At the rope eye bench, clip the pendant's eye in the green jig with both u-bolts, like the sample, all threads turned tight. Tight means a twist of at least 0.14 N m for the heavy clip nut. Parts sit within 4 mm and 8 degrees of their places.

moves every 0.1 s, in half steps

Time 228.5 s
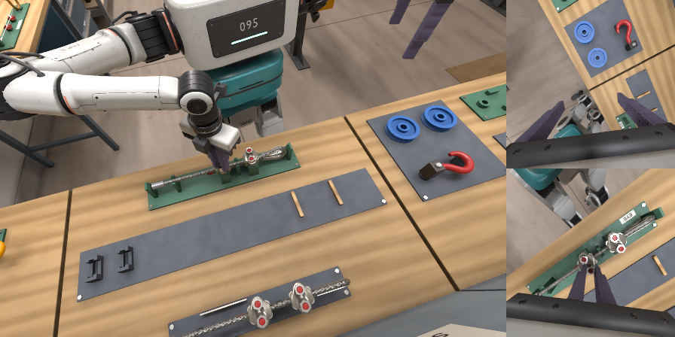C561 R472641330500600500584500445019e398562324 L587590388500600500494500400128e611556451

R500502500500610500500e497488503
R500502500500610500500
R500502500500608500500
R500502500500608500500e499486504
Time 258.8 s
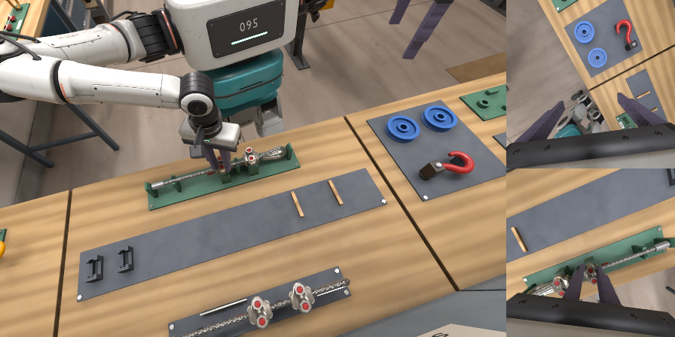C561 R472642330500600499402500521029e400555326 L587590388500600500494500400128e611556451

R500500500500426500500
R500500500500412500500e497508497
R500500500500410500500
R500500500500410500500
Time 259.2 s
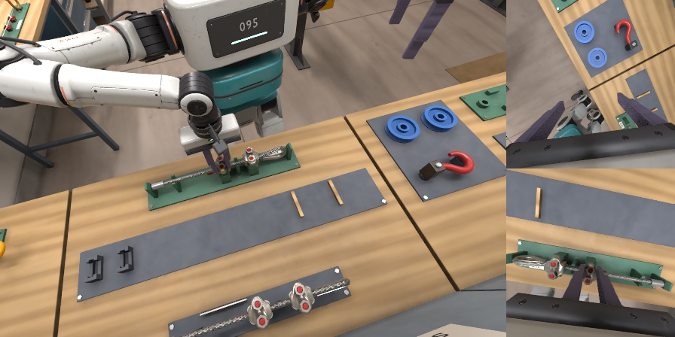C561 R472642330500600499405500468029e399557325 L587590388500600500494500400128e611556451

R500500500502416501484
R500500500500448500500
R502500501500482500500
R500500500
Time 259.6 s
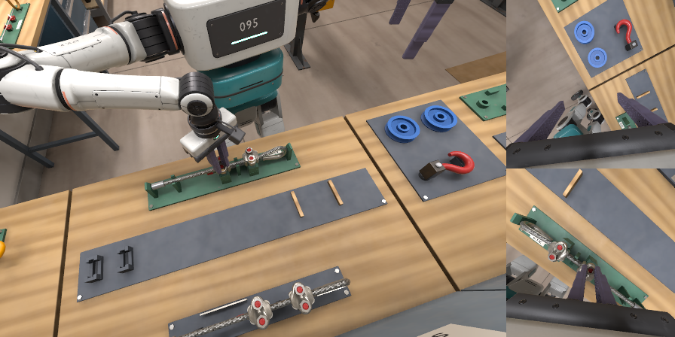C561 R472642330500600499432500427019e399559324 L587590388500600500494500400128e611556451

R500500500500508500500e500492503
R500500500500540500500e500490503
R500500500500574500500
R500500500500588500500
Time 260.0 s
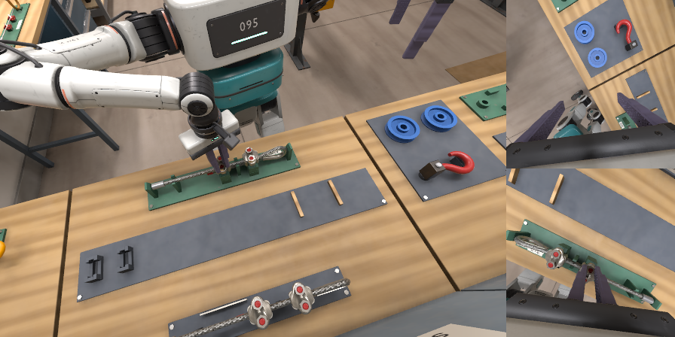C561 R472642330500600500413500450019e399558325 L587590388500600500494500400128e611556451

R500500500500590500500e502486504
R500500500500590500500
R500500500500584500510
R500500500500552500500
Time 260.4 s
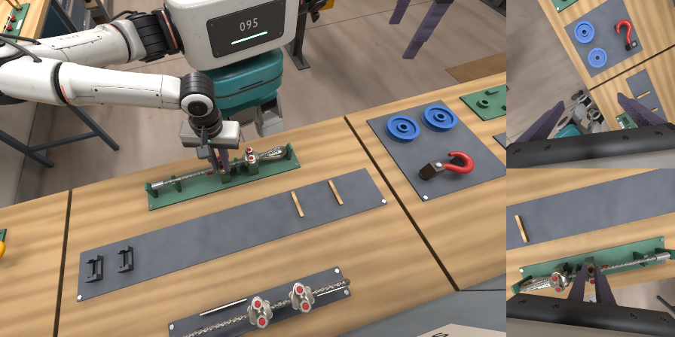C561 R472642330500600500400500508019e400555325 L587590388500600500494500400128e611556451

R500500500500518500500
hold
R500500500500494500500
R500500500500460500500e497500500
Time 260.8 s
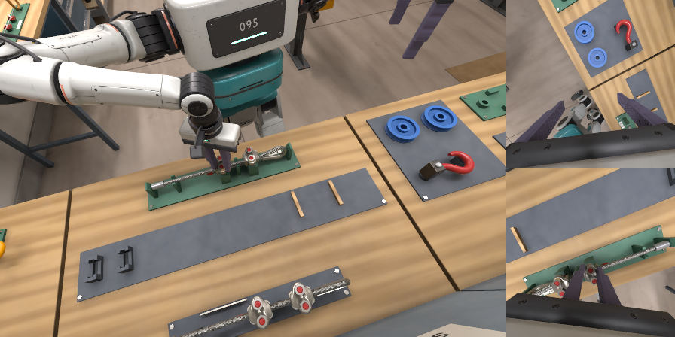C561 R472642330500600500402500522029e400555326 L587590388500600500494500400128e611556451

R500500500500426500500
R500500500500412500500
R500500500500410500500e497510497
R500500500500410500500
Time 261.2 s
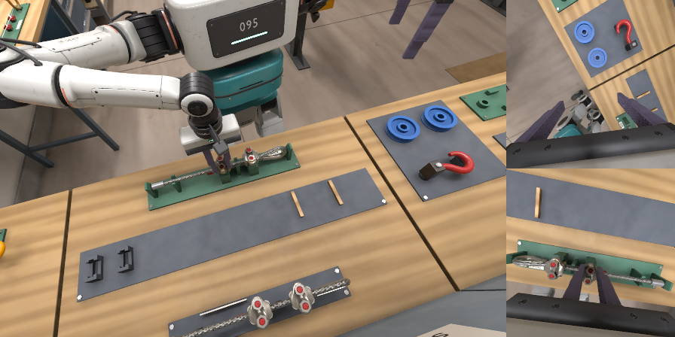C561 R472642330500600500405500469029e399557325 L587590388500600500494500400128e611556451

R500500500500416500484
R500500500500448500500
R500500500500482500500
hold
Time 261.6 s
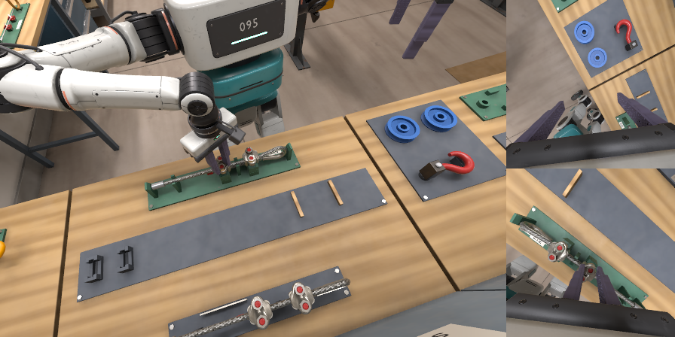C561 R472642330500600499432500427026e399559324 L587590388500600500494500400128e611556451

hold
hold
R500500500500506500500
R500500500500538500500e503490503
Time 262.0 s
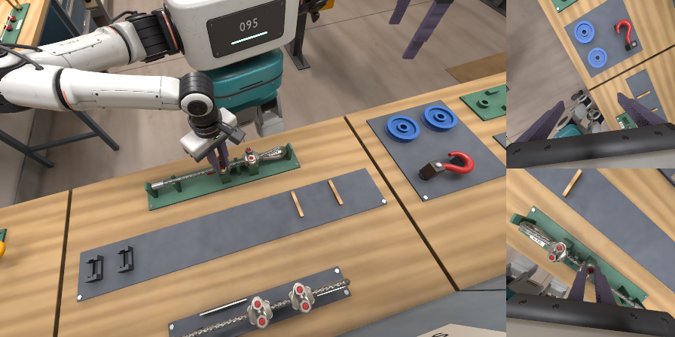C561 R472642330500600499430500428019e399559325 L587590388500600500494500400128e611556451

R500500500500574500500
R500500500500588500500
R500500500500590500500e502488504
R500500500500592500500
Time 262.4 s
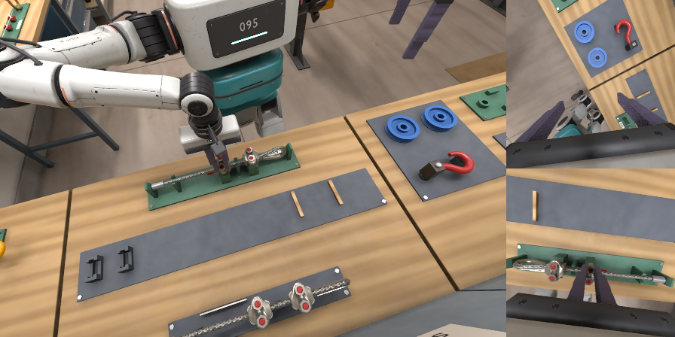C561 R472642330500600500402500482019e400556325 L587590388500600500494500400128e611556451

R500500500500584500510
R500500500500552500500
hold
hold
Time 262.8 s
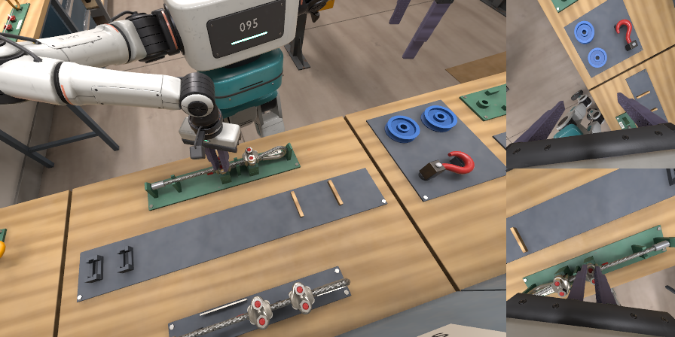C561 R472642330499600500403499523026e400555326 L587590388500600500494500400128e611556451

hold
hold
R500500500500494500500
R500500500500462500500e497498500
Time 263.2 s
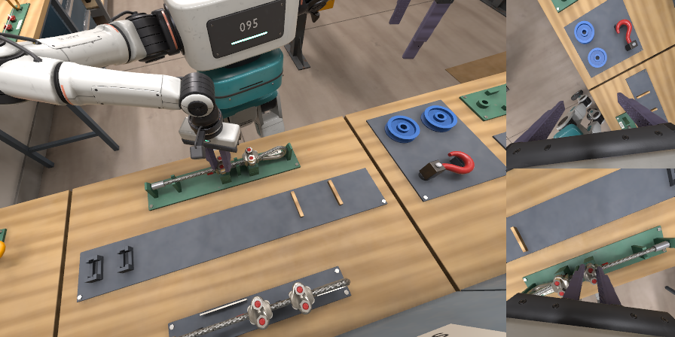C561 R472642330499600500402499521029e400555326 L587590388500600500494500400128e611556451

R500500500500426500500
R500500500500412500500
R500500500501410498500
R500500500500410500500e494508498
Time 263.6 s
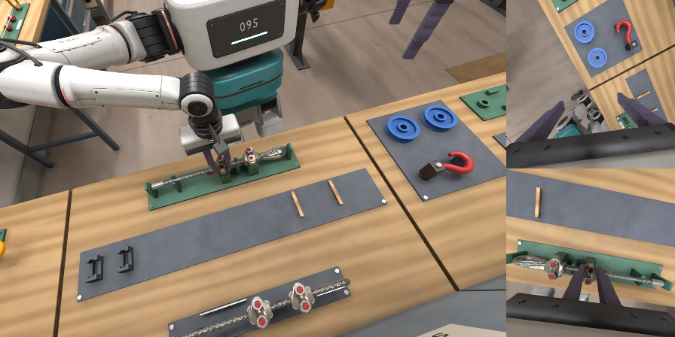C561 R472642330500600500405500468029e399558325 L587590388500600500494500400128e611556451

R500500500500416500484
R502500501500448500500
R500500500500482500500
R500500500
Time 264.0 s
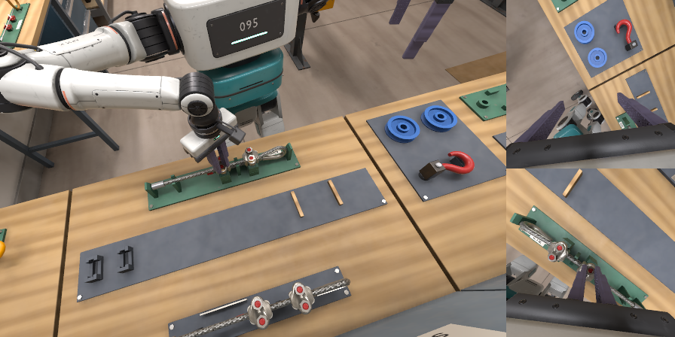C561 R472642330500600500432500427019e399558325 L587590388500600500494500400128e611556451

hold
hold
R500500500500508500500
R500500500500540500500
R500500500500572500500e502488504
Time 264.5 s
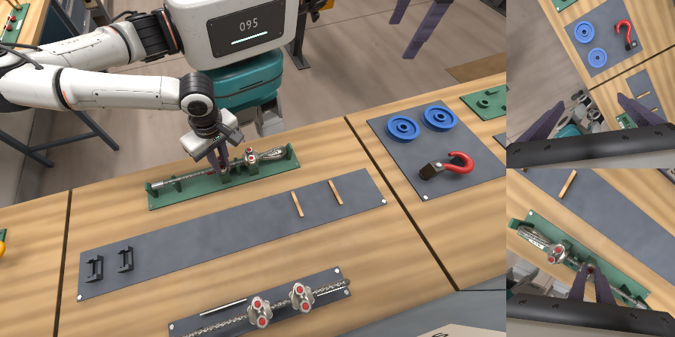C561 R472642330500600500423500437019e399558325 L587590388500600500494500400128e611556451

R500500500500588500500
R500500500500590500500
R500500500500590500500e500488503
R500500500500584500510
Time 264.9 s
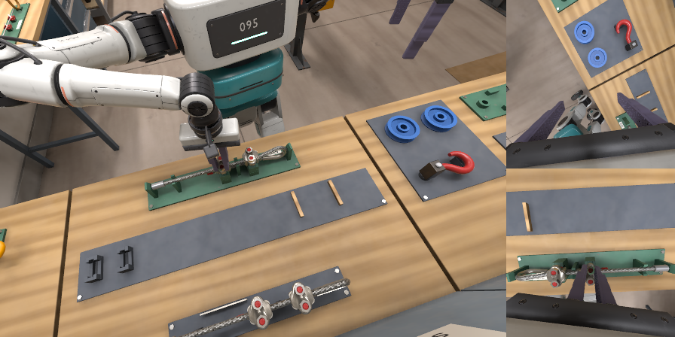C561 R472642330500600500400500499019e400556325 L587590388500600500494500400128e611556451

R500500500500552500500
R500500500500518500500
hold
hold
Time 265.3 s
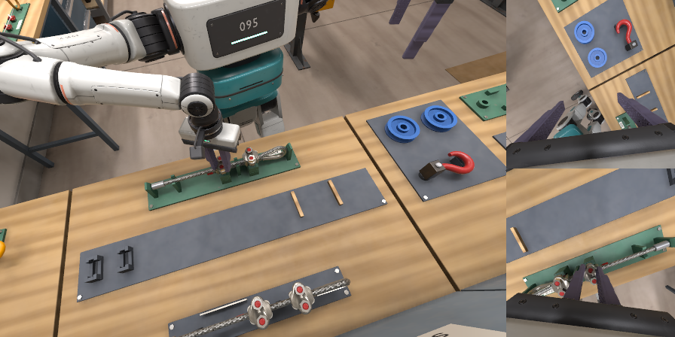C561 R472642330500600500403500523029e400555326 L587590388500600500494500400128e611556451

hold
hold
hold
R500500500500462500500
R500500500500424500500e496506499
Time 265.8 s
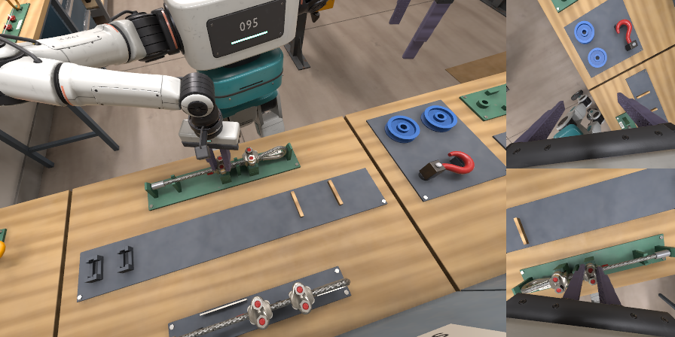C561 R472642330499600500400499503029e400555325 L587590388500600500494500400128e611556451

R500500500500410500500
R500500500500410500500
R500500500500410500500
R500500500500416500484e497508497
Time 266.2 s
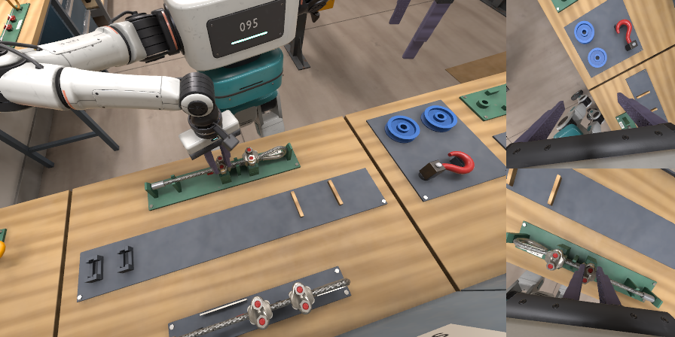C561 R472642330500600500421499439029e399558325 L587590388500600500494500400128e611556451

R500500500501448498500
R500500500501482498500
hold
hold
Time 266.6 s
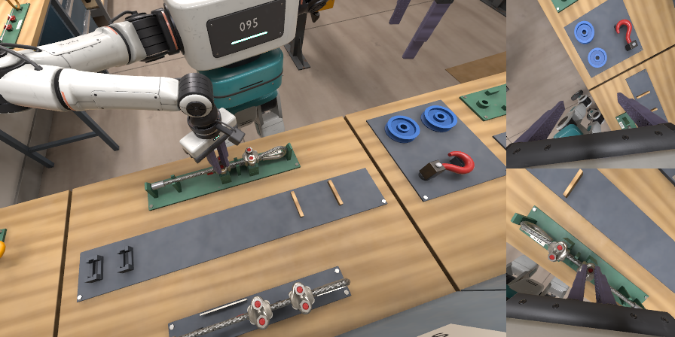C561 R472642330500600500432500427019e398559325 L587590388500600500494500400128e611556451

hold
R500500500500506500500
R500500500500538500500
R500500500499574502500e506486502
